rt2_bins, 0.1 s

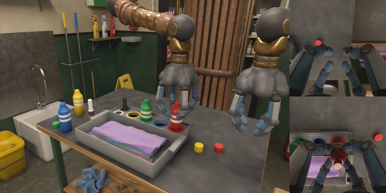R 636 134 114, 0 0 -100, 71 70 0, 38, tips 0 -30 179, 31 -1 178, -1 28 178, -27 0 178. L 622 371 129, 0 0 -100, -70 71 0, 39, tips 0 29 179, 29 0 179, 0 -29 179, -30 0 179. Base. Camera 1231 398 428, -77 -52 -37, -56 83 0

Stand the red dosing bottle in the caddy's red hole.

0 128 128 124 128 128 128 225 128 128 128 128 128 128 128 128 128 128 128 128 128 128 128 128 128 128 204 128 128 128 128 128 128 128 128 128 128 128 128 128 128 128
